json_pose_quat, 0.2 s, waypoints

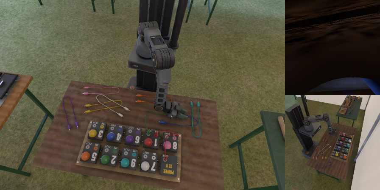R 385 350 32, -6 92 -39, -100 -6 1, 27. Base. Camera 952 183 1058, -52 -11 -84, -27 96 3
{"arm": {"position": [0.385, 0.350, 0.032], "rotation": [0.376, -0.606, 0.571, 0.407], "gripper": 0.027}, "base": [0.000, 0.000, 0.000]}

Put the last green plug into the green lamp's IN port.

{"arm": {"position": [0.386, 0.350, 0.027], "rotation": [0.377, -0.606, 0.571, 0.405]}}
